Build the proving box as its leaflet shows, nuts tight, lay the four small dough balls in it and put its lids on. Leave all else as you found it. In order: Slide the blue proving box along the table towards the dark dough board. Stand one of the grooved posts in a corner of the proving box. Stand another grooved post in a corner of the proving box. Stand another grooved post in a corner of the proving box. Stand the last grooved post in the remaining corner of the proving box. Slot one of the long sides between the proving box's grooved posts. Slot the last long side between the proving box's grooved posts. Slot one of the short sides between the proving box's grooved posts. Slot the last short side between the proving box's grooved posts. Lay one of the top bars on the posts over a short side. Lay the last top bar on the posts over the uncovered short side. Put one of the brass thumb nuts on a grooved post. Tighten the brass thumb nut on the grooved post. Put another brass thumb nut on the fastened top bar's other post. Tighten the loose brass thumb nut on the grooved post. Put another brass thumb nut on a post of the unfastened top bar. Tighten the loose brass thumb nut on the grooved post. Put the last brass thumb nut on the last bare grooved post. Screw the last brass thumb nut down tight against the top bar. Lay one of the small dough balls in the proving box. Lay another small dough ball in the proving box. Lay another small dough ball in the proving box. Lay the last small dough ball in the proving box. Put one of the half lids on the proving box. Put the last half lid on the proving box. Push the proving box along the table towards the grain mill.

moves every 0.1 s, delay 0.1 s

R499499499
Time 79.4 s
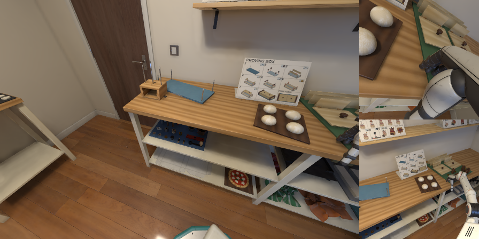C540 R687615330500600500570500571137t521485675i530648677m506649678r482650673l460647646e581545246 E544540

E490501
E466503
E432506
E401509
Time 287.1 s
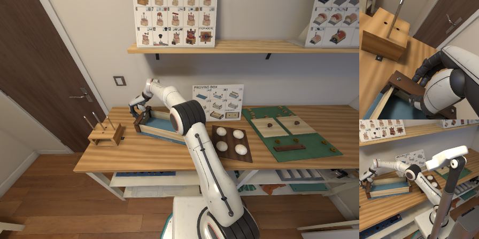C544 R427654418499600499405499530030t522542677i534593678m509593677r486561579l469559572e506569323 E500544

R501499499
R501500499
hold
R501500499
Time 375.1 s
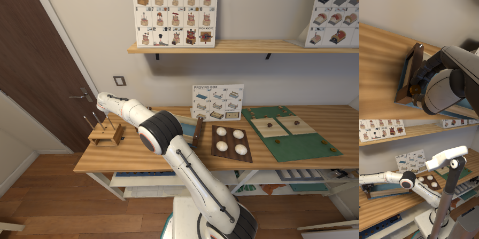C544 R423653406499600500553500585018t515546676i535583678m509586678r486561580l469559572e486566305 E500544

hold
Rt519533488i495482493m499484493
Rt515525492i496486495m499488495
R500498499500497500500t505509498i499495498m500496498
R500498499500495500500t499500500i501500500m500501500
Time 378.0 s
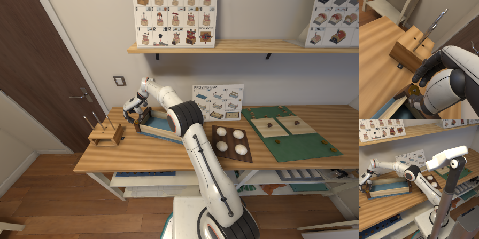C544 R423652406500600501401500490030t521541677i534592678m509592678r486557594l469555584e503571323 E500544

R501502499499495500500t500505500i500493500m500494500
Rt500500499i500493500m500499500
Rt500507498i499496499m500496498
Rt502520494i498492496m499490495r500500497l501501498
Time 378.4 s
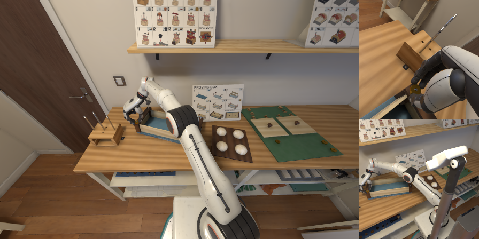C544 R423653406500600500402500479022t521543677i535585679m509587679r486557594l469555584e502577327 E500544

Rt503532489i497487494m499486493r500500496l501501496
Rt504535487i497485494m499484493r500500496
Rt503533488r500500496l501501496
R501499499500506500500r500500496l501501497
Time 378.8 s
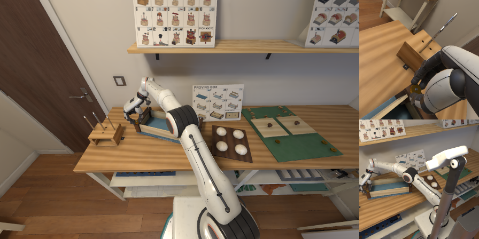C544 R423653406500600500402500479018t522546676i534585678m508586677r486557590l470556581e502577327 E500544

R500499498500517500500i497484494r500501496l501501497
R500499498500525501500r500501496l500501497
R500499499501528501500
R500499499501529500500t508532488i497487495r499501496l500501497
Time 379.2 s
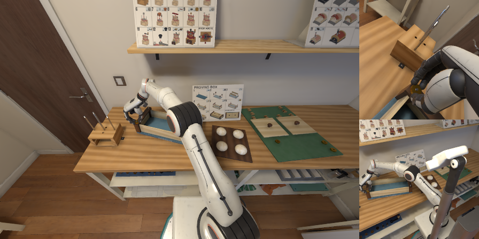C544 R423653406500600499400500500017t518546676i534583677m508586677r486558585l470558577e504569322 E500544

R500499500501527500500
R500499500502524501500t514532489r499501497l500501497
R500499501502523500500
R501499501501521500500t519532489m499482492r500502498
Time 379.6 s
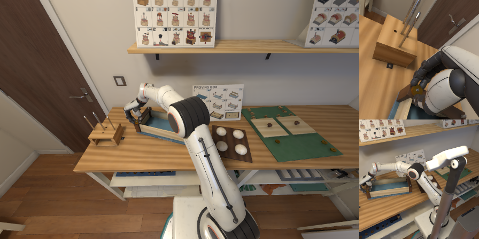C544 R423653406500600499408500539015t511547675i535580676m508587678r486559581l469559573e506559313 E500544

R501499501501520500500
R501499501501515500500t521532489r500502499
R501499501501508500500
Rt523532488i496489496
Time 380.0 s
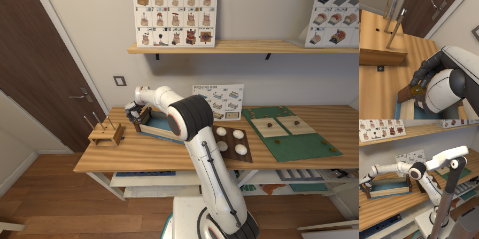C544 R423653406500600499421500561015t510548675i535580676m508587678r486560579l469559572e506555308 E500544

hold
Rt524533488
R501499502501500500500t513517496i498494498m500490496
R501499502501498500500t499500500i500500499m500499500
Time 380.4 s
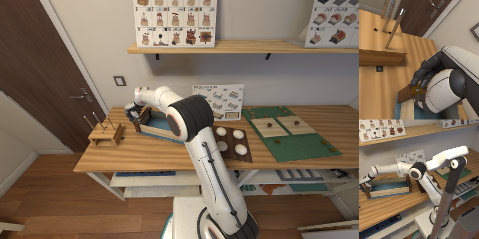C544 R423653405500600499422500562015t511547675i535580677m508587678r486561579l469559572e506555308 E500544

R502497502501497500500t500499500i500501500m500501500
R502496502500499500500t500499500i500502500m500502500
R503494501500496500500t501499500i500502500m500502500
R503492501500487500500t501498500i500502500m500503500
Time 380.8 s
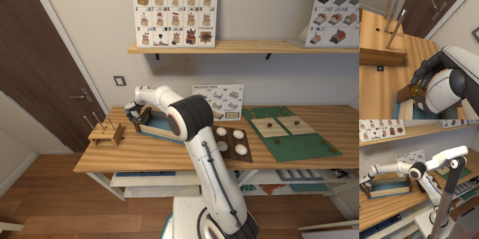C544 R423653406500600500419500559020t510545675i535583677m508589678r486561579l469559572e506555308 E500544

R503493500500479500500t505496500i499506500m500503500r500498505l500498505
R502497500500474501500t507497501i499507501
R501498500499471501500t508498501i499506501m501501500r500496506l501498508
R501499500499468500500r500499507l501499506
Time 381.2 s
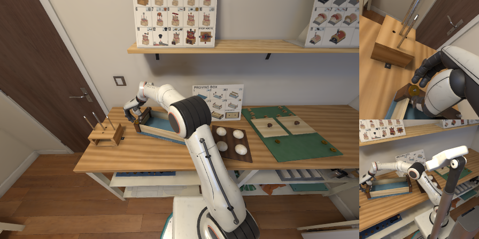C544 R423651406500600501405500530029t516541676i535590678m508592678r486559584l469557577e506558313 E500544

R502501500499469500500t503500500r500499506l500500504
R502504499499472501500t502500500r500501505l500500502
R502505499499478501500t502505500i500495500m500494499r500500504l501499503
R501504499499487500500t501504500
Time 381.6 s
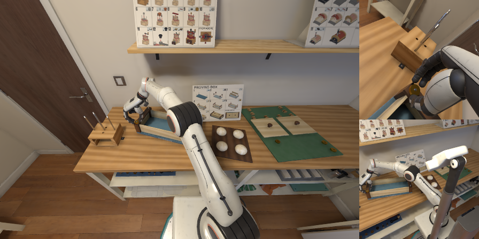C544 R423652406500600501401500487030t520541676i534591678m509592678r486557591l469556582e504571323 E500544

R500502499499494500500t501504500i499495500m500495500
Rt501500500i499500500m500501500
R501500499499500500500t501513496i499495498m500496498r500500498l500500498
Rt502525492i498489496m499490495r500500496l501500496
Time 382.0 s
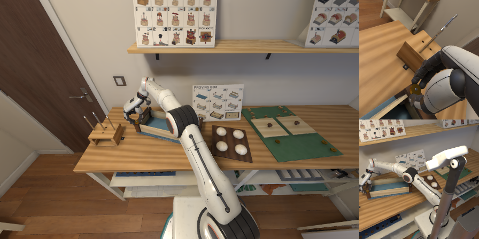C544 R423653406500600500402500478024t521543677i533588678m509588678r486557594l470555584e502577327 E500544

Rt503532489i498485495m499486494r500500496
Rt503531489r500500496l501501496
Ri498485495m499486495r500500496l501501496
R500499499500506500500r500501496
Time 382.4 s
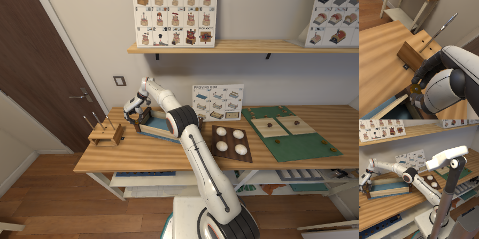C544 R423653406500600500402500479020t521546676i534586678m509586677r486557588l470556579e502577327 E500544

R500499499500517500500r500501496l500501497
R500499498501526500500m500487494r500501496l500501497
R500499498501529500500
R500498499501528501500t507531489i497488496r499501497l500501497
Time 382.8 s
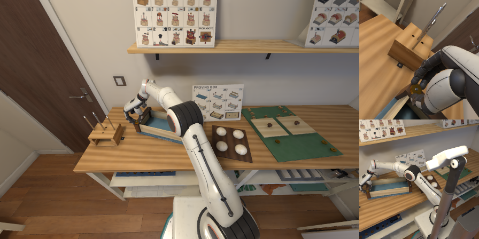C544 R423653406501600499400501506018t517546676i534584677m508586677r486558583l470558575e504569322 E500544

R500498500501527501500
R500498500502525500500t511531489r499502498l500501498
R500498500502523500500
R501498500502521500500
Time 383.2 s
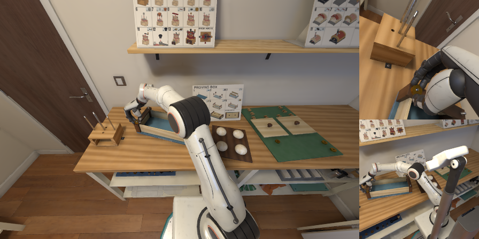C544 R423654406500600499409501543017t514547675i534582677m509586677r486559581l469559573e506559313 E500544

R501498501501520500500t516531489m499485493r500502499l500501500
R501498502501515500500
R501498502502508499500t519531490
Rt520531489m499483493
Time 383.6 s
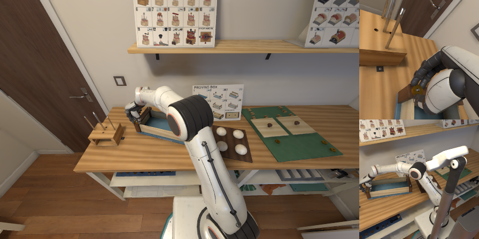C544 R423654406500600499422500562016t511547675i534581676m509588677r486561580l469560572e506555308 E500544

R502498502501502500500
Rt522531489
hold
R502498502501500500500t512516496i498495498m500491496
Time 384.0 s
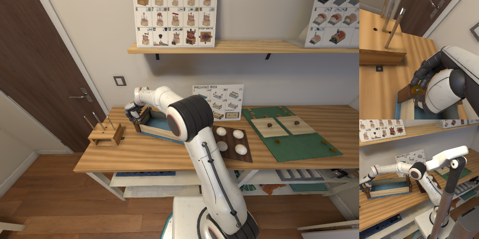C544 R423653406500600499422500562016t512547675i534581677m508588678r486561580l469560572e506555308 E500544

R502498502501498500500t499500500i500499500m500499500
R502497502500497500500t499499500i500501500m500501500
Rt500499500i500502500m500501500
R503492501t501499500i500502500m500502500
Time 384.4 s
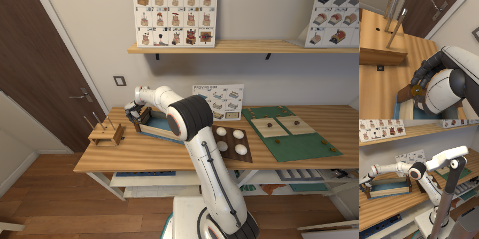C544 R423653406500600499419501559021t511545675i535583677m509589678r486561580l469560572e506555308 E500544

R504480500t500498500i500502500m500503500
R518476497501505500500t502495500i499505500m500505500r500499502l500499502
R541484494500511500500t506490501i499512501m500510500r500500505l500500504
R559495492500515500500t507491501i499511501m500507500r500497508l500498505
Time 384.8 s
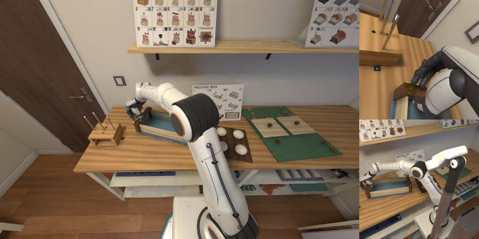C544 R428646405500600500422500563029t512541675i535588677m509593678r486560581l468559573e508552305 E500544

R567499492500517500500t506494501i499508501r500499504l501497508
R568501491500517500500t504498500r500496506
R569502491499517499500r500497505l501500502
R569502491499517498500t502500500l501500502
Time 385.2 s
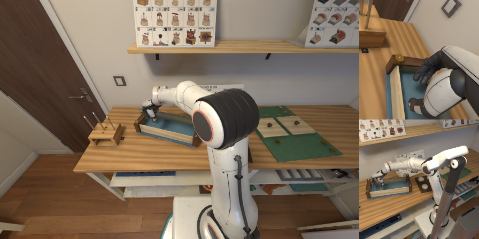C544 R456646402498600501441498581044t520534676i533599678m509599678r486557589l469556582e520542294 E500544

R569501491499517498500r500500503
R569501491499517498500r500501502
R570502491499517498500l500499502
R569502491500517498500
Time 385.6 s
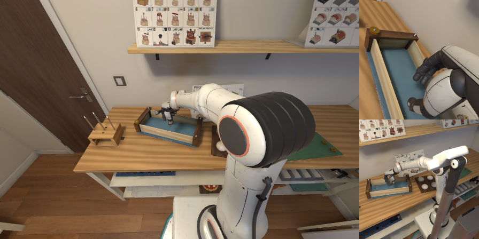C544 R485647398498600500464499593044t521534676i533599678m509599678r486556593l470556583e530536282 E500544

R568501491500517498500
R570501491499517498500l501500500
R570502492499517498500
R571502492499517498500
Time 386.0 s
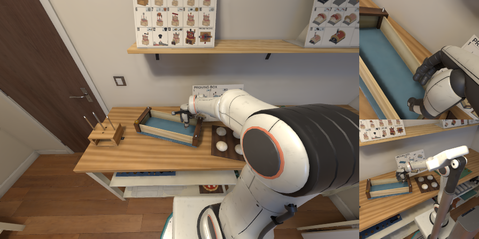C544 R514648394498600500488499599044t521534676i533599678m509599678r486557594l470555584e535534272 E500544

R570501492499517498500
R569501492499517497500
R571502491499518497500
R570502491499518498500
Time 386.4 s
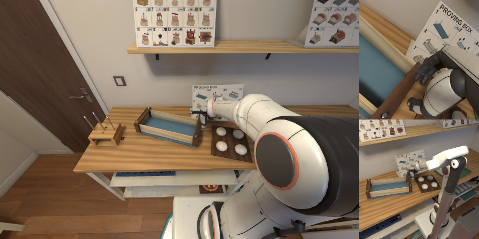C544 R543649390498600500514500599044t521534676i533599678m509599678r486557594l470556584e538533267 E500544

R569501492500517498500
R570501492500517498500
R571501491499518498500
R570501492499518498500
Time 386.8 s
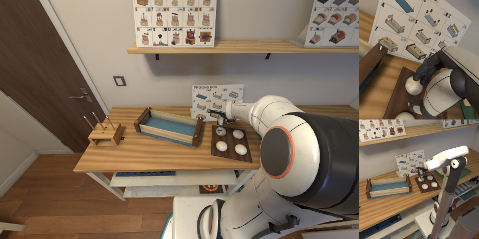C544 R572650386498600501539500592044t521534676i533599678m509599678r486557594l470556584e539534267 E500544

R569501492499517497500
R571501491500518497500
R569501491500518498500
R570500491499517498500
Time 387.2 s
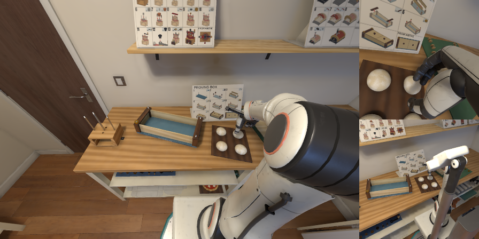C544 R598650382498600500559501581044t521534676i533599678m509599678r486557594l470556584e543534272 E500544

R571500492499518498500
R570501491500518498500
R569501491500518497500
R569500491499518497500
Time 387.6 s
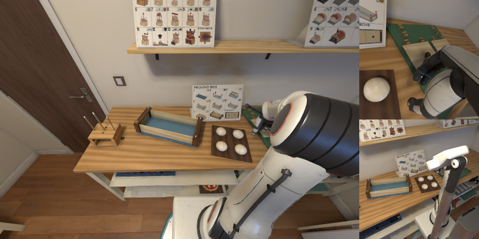C544 R631651378498600501580502560044t521534676i533599678m509599678r486557594l470556584e552537280 E500544

R568500492499517498500
R568502493500517498500
R568503493500517497500
R560511497500514497500
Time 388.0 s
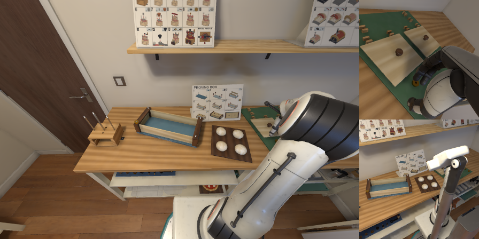C544 R660652374498600500592502538044t521534676i533599678m509599678r486557594l470556584e564543288 E500544

R546524504500509498500
R527531507499505498500
R512529505
R502519502
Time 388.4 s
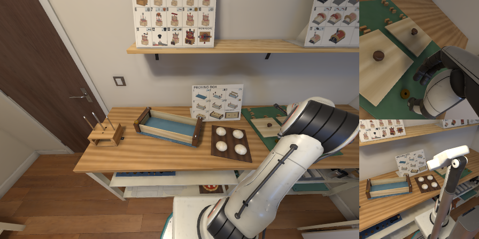C544 R677662375498600499596502526044t521534676i533599678m509599678r486557594l470556584e577553297 E500544

R499508500501500498500
hold
hold
R499499499
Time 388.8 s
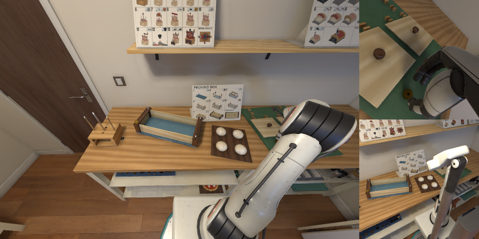C544 R677666375500600500596500526044t521534676i533599678m509599678r486557594l470556584e579554299 E500544

hold
hold
R497499499
hold
hold
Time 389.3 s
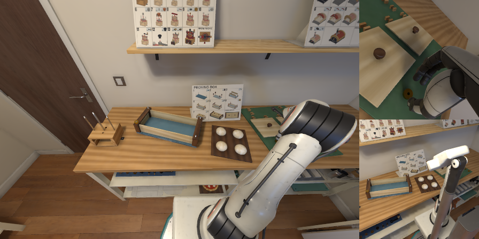C544 R677666375500600500596500526044t521534676i533599678m509599678r486557594l470556584e579554299 E500544

hold
R499507500
R498516500
R498522500
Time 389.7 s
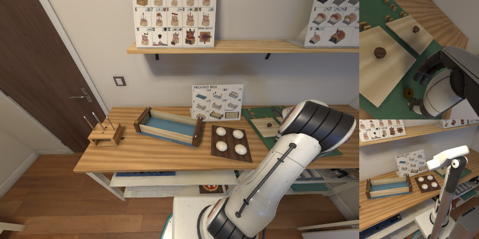C544 R677668375500600500596500526044t521534676i533599678m509599678r486557594l470556584e579555299 E500544

R499521500
R499518500
R499512499
R499506499
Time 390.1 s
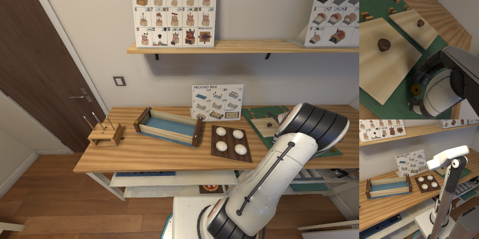C544 R676677376500600500596500526044t521534676i533599678m509599678r486557594l470556584e581558302 E500544

hold
hold
Rt500504500i500495500m500495500
hold
Ri500494500m500495500
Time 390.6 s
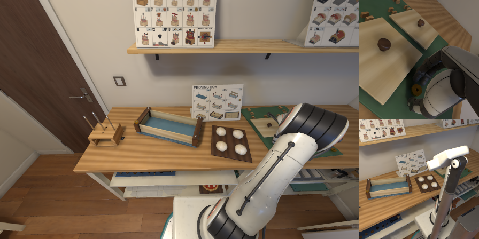C544 R677677376500600501596500526041t521535676i533597678m509596678r486557594l470556584e582558302 E500544

Rt500504500i500493499m500495500
Rt500504500i500494500m500495500
Rt500504500i500494500m500495500
Rt500504500i500495500m500495500
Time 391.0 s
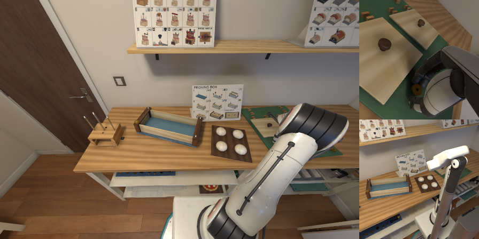C544 R677677376500600500596500527031t521538677i533589678m509590678r486557594l470556584e582558302 E500544

Rt500505500i500494500m500495500
Rt500506500i500494500m500495500
Rt500506500i500494500m500495500
Rt500503499i500498499m500499499
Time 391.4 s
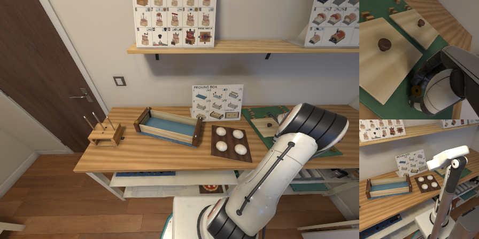C544 R677677376500600500596500527024t521539677i534584679m509585678r486557594l470556584e582558302 E500544

Rt501509497i499496498m500497498r500501499l500500499
Rt501516496i499494497m500495497r500500496l500500496
Rt502521495i498491497m500492497r500500496l501500496
R499499499r500500496l501501496
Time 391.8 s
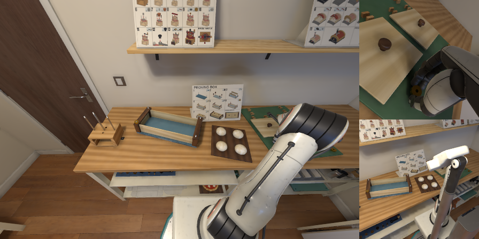C544 R676677376499600500596501527021t521540677i534582678m509584677r486557591l470556582e582558302 E500544

R500492499r500500496l501501496
R500486499r500500496
R499483499t501518495r500501496l500501497
R499488499r500501496l500501497
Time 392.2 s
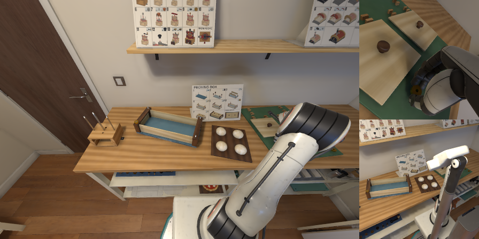C544 R676674376500600500596500526020t521542677i534583678m509584678r486557586l470557577e581557301 E500544

hold
Rr499501497l500501497
hold
R499498499r499502498l500501498
R499494499
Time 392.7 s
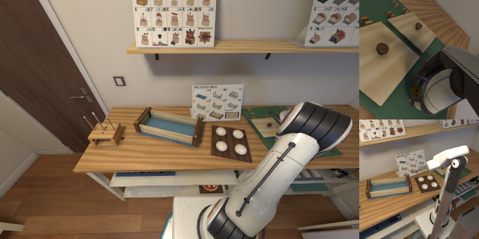C544 R676672376500600500596500526020t521542677i534583678m509584678r486558581l469558573e580556300 E500544

R499486499
R499478499r500502499
R499474499
R499476499
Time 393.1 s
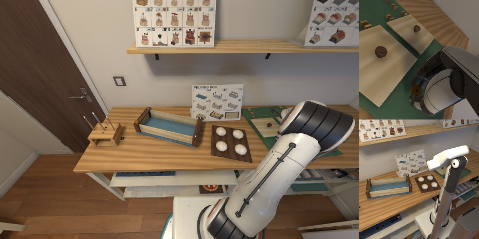C544 R676667376500600500596500526020t521542677i533583678m509584678r486560580l469559572e579554299 E500544

R499482499
R499489499
hold
hold
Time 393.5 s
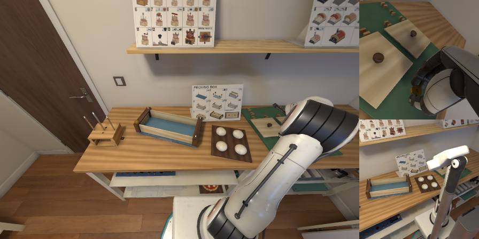C544 R676660376500600500596500526020t521542677i533583678m509584678r486561580l469559572e577552297 E500544

hold
B500502500
B500509500
R498498499 B500519500
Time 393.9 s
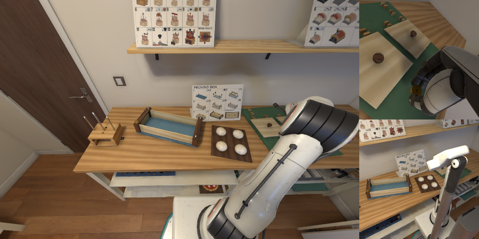C544 R676660376500600500596500526020t521542677i533583678m509584678r486561580l469559572e576552297 E500544

B499530500
B499540500
B499548500
B499555500
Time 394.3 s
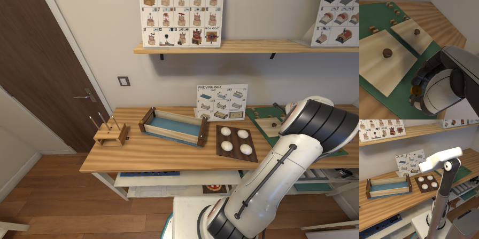C544 R676660376500600500596500527020t521542677i533583678m509584678r486561580l469559572e576552297 E500544

B499560500
B499564500
B499566500
B499569499
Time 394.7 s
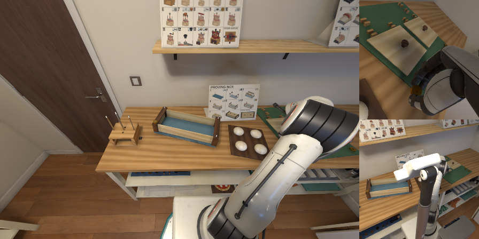C544 R676659376500600500596500526020t521542677i533583678m509584678r486561580l469559572e577552297 E500544

B499568499
B498565500
B498562500
B499557500
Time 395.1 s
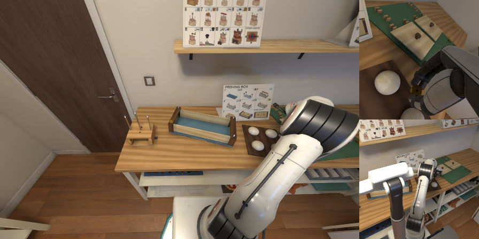C544 R676659376500600500596500526020t521542677i533583678m509584678r486561580l469559572e577552297 E500544

Ri499491497m499491496 B499550500
B499542500
B500534500
B500524500
